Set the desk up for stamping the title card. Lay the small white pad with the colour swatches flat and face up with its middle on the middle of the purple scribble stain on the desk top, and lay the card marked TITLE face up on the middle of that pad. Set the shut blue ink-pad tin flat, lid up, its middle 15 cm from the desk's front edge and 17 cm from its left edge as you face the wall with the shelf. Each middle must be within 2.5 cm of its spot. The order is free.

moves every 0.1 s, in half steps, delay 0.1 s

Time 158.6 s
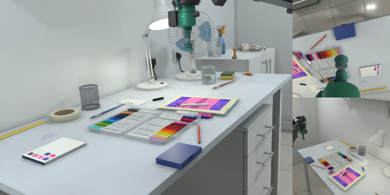C514 R524516426500600500441500419040e547475431

hold
R498510500
R496528501
R491556503
R487582504
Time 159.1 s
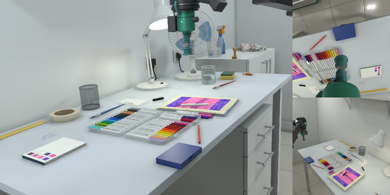C514 R523523426500600500441500419040e547480431

R485602506
R485610508
R485614508
R483610505
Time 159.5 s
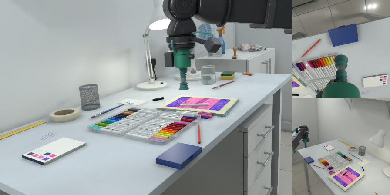C514 R519546428500600500441500419040e544500432

R483610505
R483606505
R487590506
R491560505
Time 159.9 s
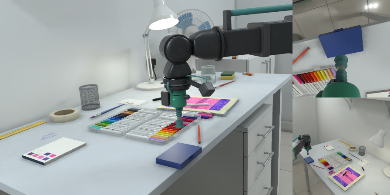C514 R516568429500600500441500419040e541518433

R495534503
R498512500
hold
hold
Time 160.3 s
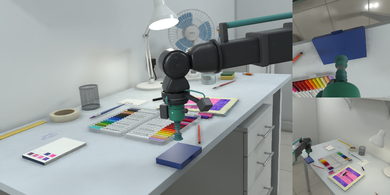C514 R515572429500600500441500419040e540522433

R500500500500500500460
R500510500
R500524500
R500536500
R500542502
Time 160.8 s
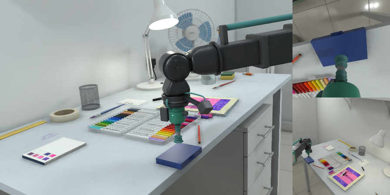C514 R515576429500600500441500419000e540526433

R500534502
R500520500
hold
hold
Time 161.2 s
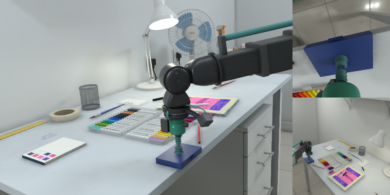C514 R515582429500600500441500419000e540530433

R500494500
R500482500
R502462500
R502446500
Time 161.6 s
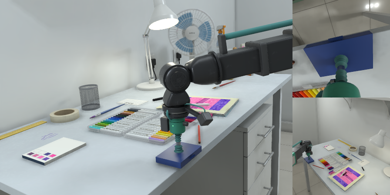C514 R515579429500600500441500419000e540527433

R500450500
R500468500
R500484500
R500494500
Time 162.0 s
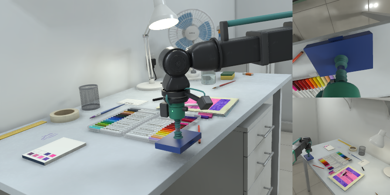C514 R515570429500600500441500419000e540520433

hold
hold
R486500496
R469500493
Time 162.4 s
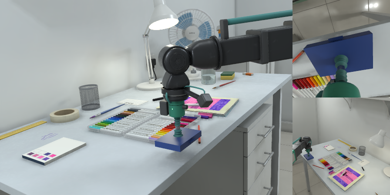C514 R514570429500600500441500419000e539520433

R443500489
R422500484
R406500479
R402500479
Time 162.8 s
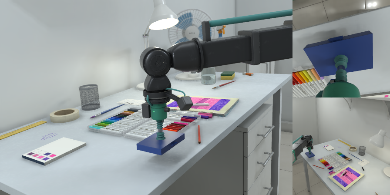C514 R499570426500600500441500419000e523521430

R402498479
R402500479
R408514480
R416530481
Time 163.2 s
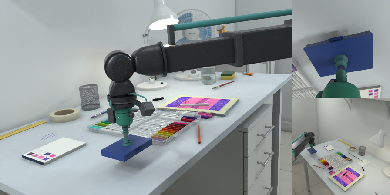C514 R478571421500600500441500419000e502522425

R445544487
R475550494
R492538499
R498522500
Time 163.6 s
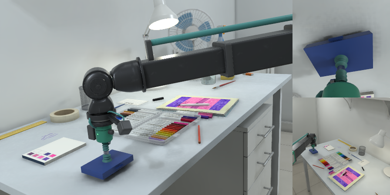C514 R470581419500600500441500419000e495530423

R500510500
R502504500
hold
hold
R502500502500500500530
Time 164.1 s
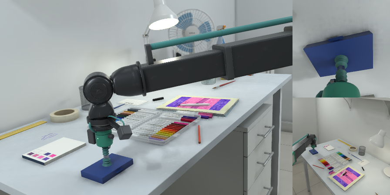C514 R470582419500600500441500419000e495531423

R502496502
R500486500
R496470501
R479456515
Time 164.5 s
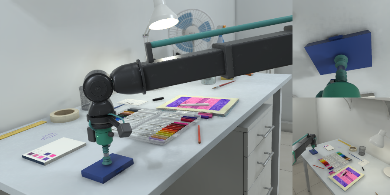C514 R470579419500600500441500419040e495528424

R460448534
R437462551
R422484561
R413496567
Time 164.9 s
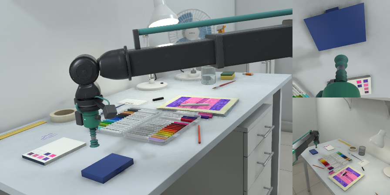C514 R458571429500600500441500419040e482522432

R415500566
R417502566
R415504568
R419510566
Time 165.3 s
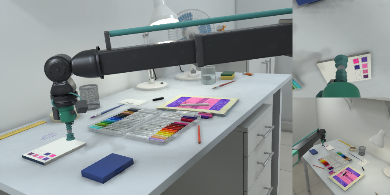C514 R439571444500600500441500419040e464522445

R426514559
R442512546
R463508527
R483504516
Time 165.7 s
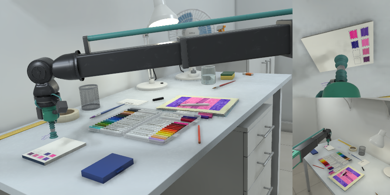C514 R427574453500600500441500419040e452524454

hold
hold
hold
R502510498500500500460
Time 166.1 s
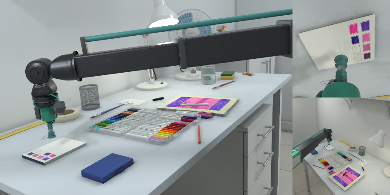C514 R426574454500600500441500419040e451524454

R504522499
R504536499
R504542501
R502534500
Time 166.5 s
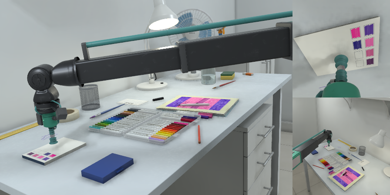C514 R427581454500600500441500419000e452531454

R500520500
hold
R500502500
R500494500
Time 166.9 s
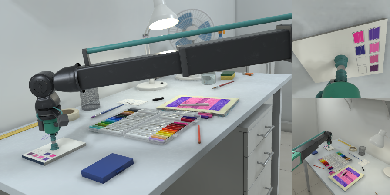C514 R427583454500600500441500419000e452533454

R500480500
R500460500
R500446500
R500452500
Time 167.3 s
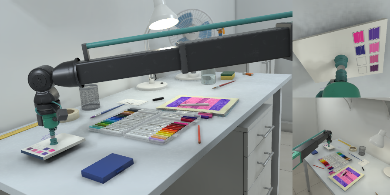C514 R427576454500600500441500419000e452526454

R502470500
R500484500
hold
hold
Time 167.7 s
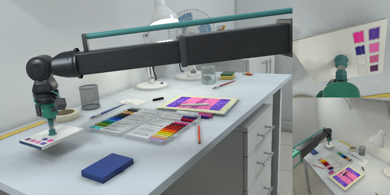C514 R427572454500600500441500419000e452522454

hold
R494500513
R485500530
R473500555
R464498573
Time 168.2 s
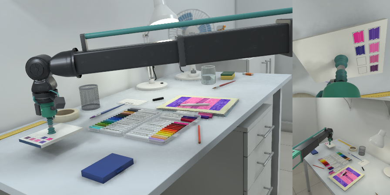C514 R424572460500600500441500419000e449522460

R458498589
R455502592
R456514590
R461526581
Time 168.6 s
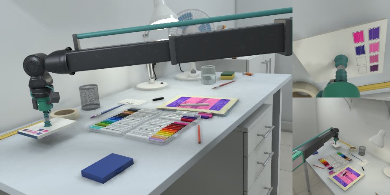C514 R415573479500600500441500419000e440524477

R473542557
R486550528
R496542510
R500524502
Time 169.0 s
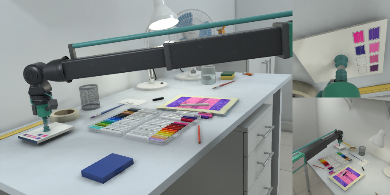C514 R411582487500600500441500419000e436532484

R500508500
hold
hold
R500502500500500500530
R500496500
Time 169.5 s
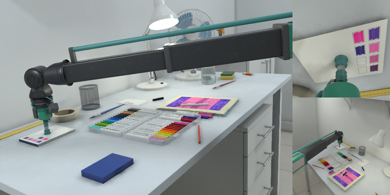C514 R411583487500600500441500419000e436533484

R500484500
R502468502
R514450516
R529440537
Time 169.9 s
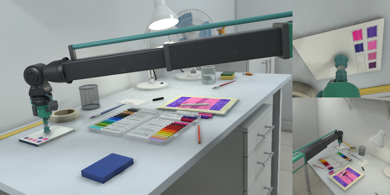C514 R411579488500600500441500419040e437527486

R545456560
R557478578
R562494586
R565498589
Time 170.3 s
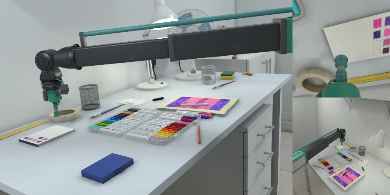C514 R421571502500600500441500419040e448521500

R563500587
R565502589
R563500587
R563500587
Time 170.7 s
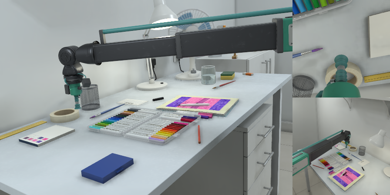C514 R435571521500600500441500419040e461521516

R563500587
R563500587
R563500587
R565500589
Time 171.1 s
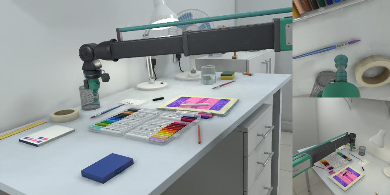C514 R449571539500600500441500419040e474521533

R565500589
R563500587
R563504587
R562508586
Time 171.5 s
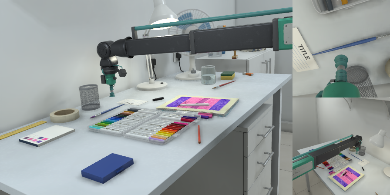C514 R463571558500600500441500419040e487522550

R560514582
R557520578
R542518557
R526514538
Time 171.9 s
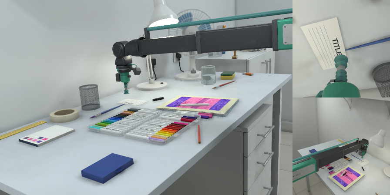C514 R476574575500600500441500419040e498525564

R513508518
hold
hold
hold
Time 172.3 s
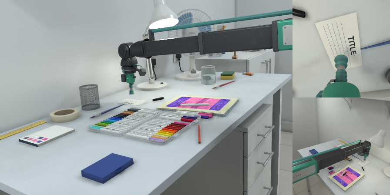C514 R478576579500600500441500419040e499526566

R500510498500500500460
R499522496
R499536494
R499540494
R500532498
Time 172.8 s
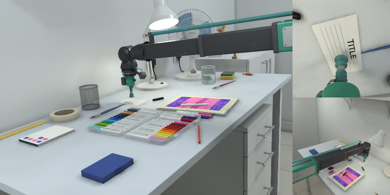C514 R478581578500600500441500419000e499532565

R500520500
R500510500
R500502500
R500492500
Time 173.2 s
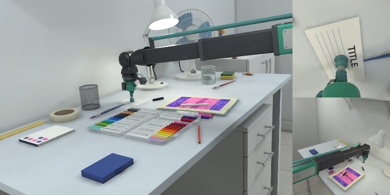C514 R478585578500600500441500419000e499534565

R500480500
R500460500
R500448500
R500454500
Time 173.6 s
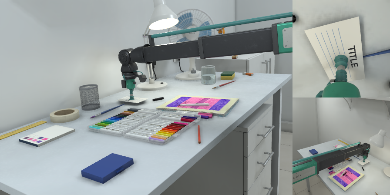C514 R478579578500600500441500419000e499527565

R500468500
R500486500
hold
hold
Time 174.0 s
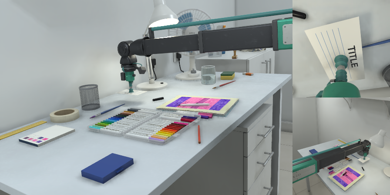C514 R478573578500600500441500419000e499524565

R490500486
R478500470
R460500447
R447500427
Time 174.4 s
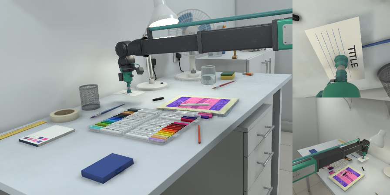C514 R473573571500600500441500419000e495524559

R440500418
R435500413
R435500413
R435500413
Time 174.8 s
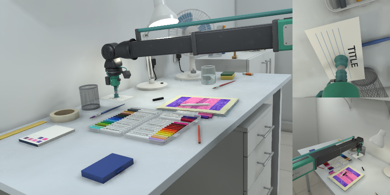C514 R460574553500600500441500419000e482524543

R436500415
R437500413
R435500413
R435500413
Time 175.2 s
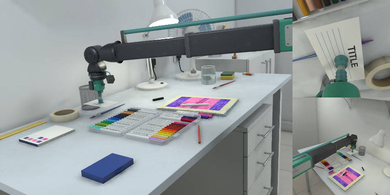C514 R446574535500600500441500419000e469524526

R435500413
R435498411
R435498413
R436500415
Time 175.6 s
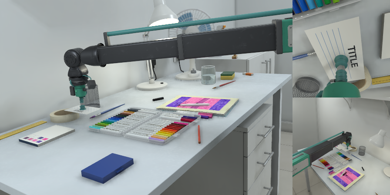C514 R432573516500600500441500419000e456524510

R437500413
R437500413
R436504415
R438512418
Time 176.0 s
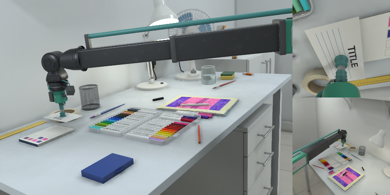C514 R418574497500600500441500419000e443524493

R455530438
R472544461
R486540484
R495528493
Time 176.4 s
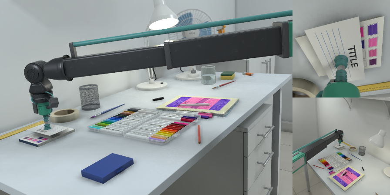C514 R411581488500600500441500419000e436531485

R500512500
hold
hold
R502500502500500500530
R502496502
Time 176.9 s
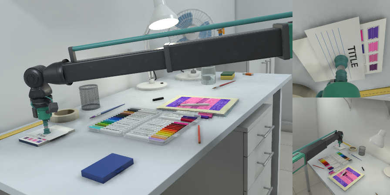C514 R411583487500600500441500419000e436532485

R500484500
R500468498
R507442495
R516420488
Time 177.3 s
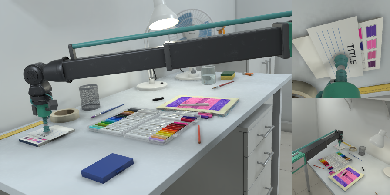C514 R411578487500600500441500419040e436526484

R530412478
R539418472
R536440475
R527460482
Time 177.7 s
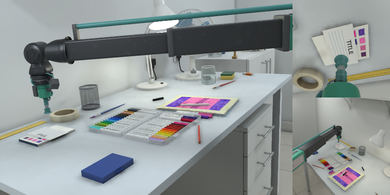C514 R417560483500600500441500419040e443511479

R511484492
hold
hold
R500500500
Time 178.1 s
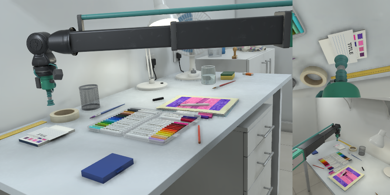C514 R420557481500600500441500419040e445509478

hold
hold
hold
hold
